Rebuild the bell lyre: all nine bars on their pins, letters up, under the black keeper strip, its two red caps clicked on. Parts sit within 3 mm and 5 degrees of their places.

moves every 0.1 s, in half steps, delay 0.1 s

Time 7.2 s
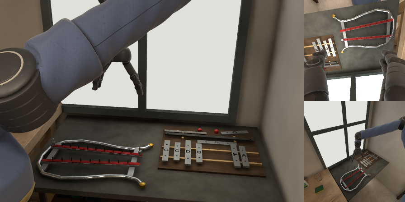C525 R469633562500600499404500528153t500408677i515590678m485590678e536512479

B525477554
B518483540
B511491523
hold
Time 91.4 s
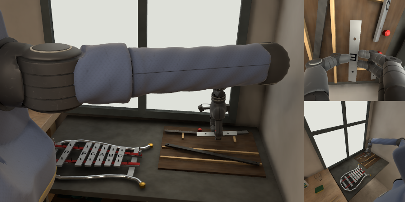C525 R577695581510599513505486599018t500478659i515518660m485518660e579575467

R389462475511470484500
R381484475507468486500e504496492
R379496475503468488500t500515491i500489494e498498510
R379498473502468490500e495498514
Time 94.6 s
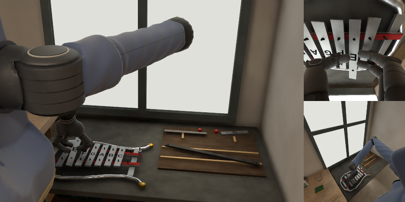C525 R425699550500594533401496510018t500478659i515518660m485518660e523574537

hold
R498496500492502496500
R496496502482502489500e463476524
R494494504475504483500e434442537
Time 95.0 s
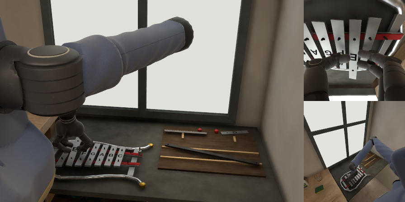C525 R425699550500595531401497511018t500478659i515518660m485518660e522573538

R494492504471504481500e420432540
R496490504475504483500e433446531
R498496502483502487500e451472520
R500496500490502494500
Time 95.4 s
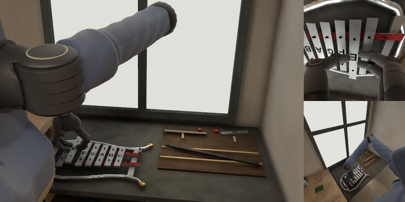C525 R425699550513598513401511512018t500478659i515518660m485518660e507562545

hold
hold
hold
hold
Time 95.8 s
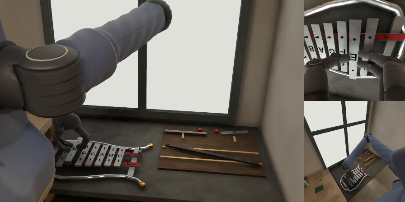C525 R425699550515598508402514513018t500478659i515518660m485518660e504560547

hold
hold
R498498500
hold
hold
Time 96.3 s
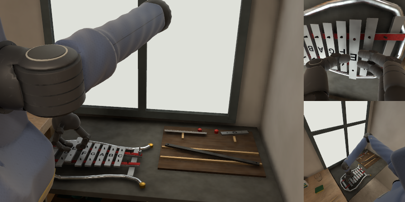C525 R425699550515598508402514513018t500478659i515518660m485518660e504560547

hold
R498500498
R500504498498500500500
R500506498
R500506498
R500506498
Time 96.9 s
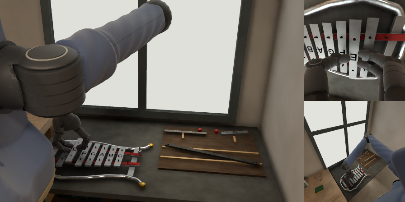C525 R425700550515599507402514512018t500478659i515518660m485518660e504561547

R498506498
R498506500
R498506498
R498504498
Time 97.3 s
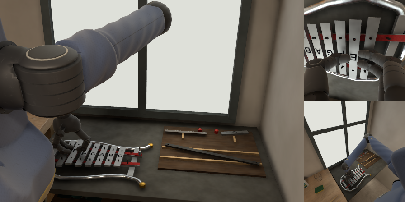C525 R426702550515599507402514512018t500478659i515518660m485518660e504563547

R498498498
hold
hold
hold
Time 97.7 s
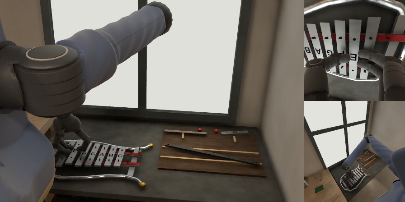C525 R426702550515599507402514512018t500478659i515518660m485518660e505563547

R498498498
Rt500516489m500490496
hold
R498494498
R498488498500498498500
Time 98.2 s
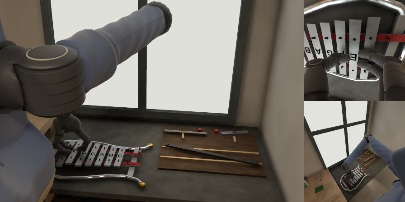C525 R426702550515599507402514512018t500478659i515518660m485518660e505563547

R500482498
R498482500
R498486500
hold
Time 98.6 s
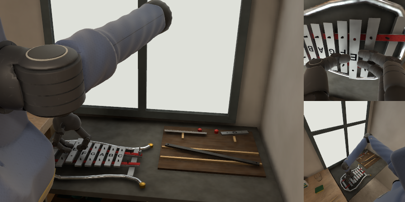C525 R426699550516598508402515511018t500478659i515518660m485518660e505561547

hold
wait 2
R498498498
R498502498502500502500
R498506496502500504500
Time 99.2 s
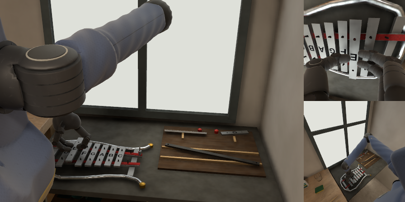C525 R426699550516598508402515512018t500478659i515518660m485518660e505561546

R498506496
R498506498500500502500
R496506500
R498506500
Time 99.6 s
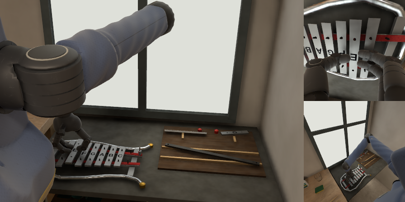C525 R426701550514599508401513512018t500479659i515518660m485518661e507562546

R498506498
R498506498
hold
R498496498
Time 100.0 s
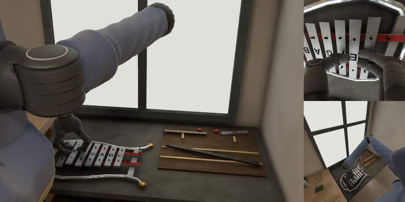C525 R426702550513599508401512512018t500478659i515518660m485518660e507564546

hold
R498498498
hold
hold
hold
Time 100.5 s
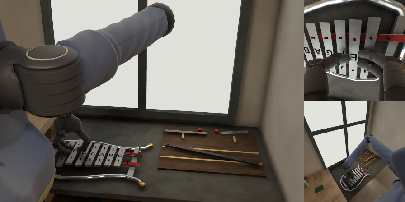C525 R426702550513599508401512512018t500478659i515518660m485518661e507564546

R498492498
R498484498502502500500
R498482498
R498482498
hold
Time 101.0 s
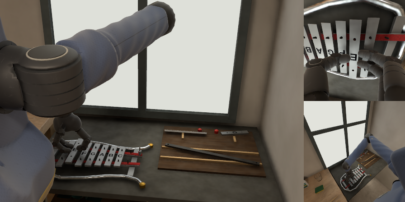C525 R426700550513599509402512513018t500478659i515518660m485518661e507562545

hold
hold
hold
hold
R498498498498500502500
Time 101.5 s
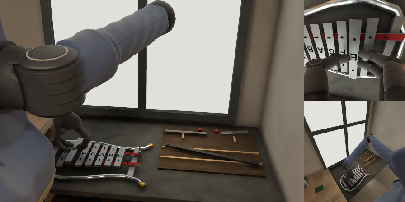C525 R426699550513599508402512513018t500478659i515518660m485518661e507562545

R498502498496500504500
R500506498496500504500
R500506500494500504500
R498506500
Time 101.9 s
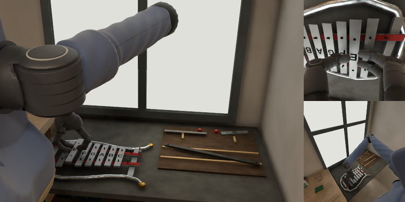C525 R426700550511599506401510512018t500478659i515518660m485518661e510563544

R498508498
R498510498
R498508498
R498506498
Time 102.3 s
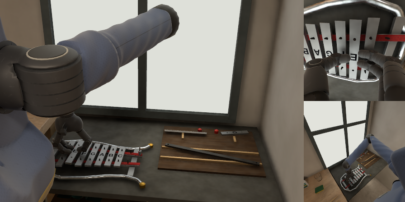C525 R426702550510599504401510512018t500478659i515518660m485518661e511565544

R498496498
hold
hold
R498498498
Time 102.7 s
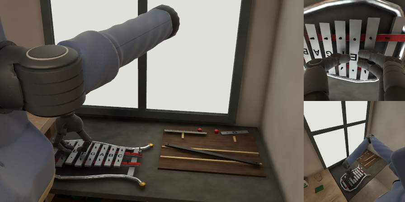C525 R426702550510599504401509512018t500479659i515518660m485518661e511565544

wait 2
Rt500512492i500493497m500492496
Rt500504497i500497499m500497499
Rt500499500i500501500m500501500
Rt500498500i500502500m500502500
Rt500496500i500504500m500504500
Rt500495500i500505500m500505500
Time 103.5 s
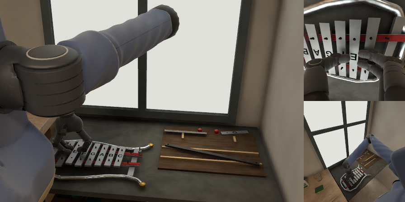C525 R426702550510599504401509512019t500478659i515519660m485519661e511565544

Rt500495500i500508500m500507500
Ri500508500
Rt500499500m500503500
Ri500505501
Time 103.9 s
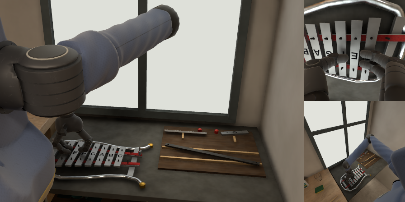C525 R426702550510599504401510512030t500472659i515525659m485525661e511565544

R500496498m500500499
R504480500500502500500
R514464507500506500500
R543458520502518502500i500498500
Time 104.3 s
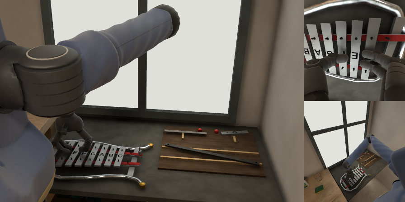C525 R426701550510599504401509513033t500472659i515529660m485526660e512564543

R573462531502528502500i500497500
R596476540502536504500e591484440
R604490545502538504500e591492436
R608496547502540504500e587502434
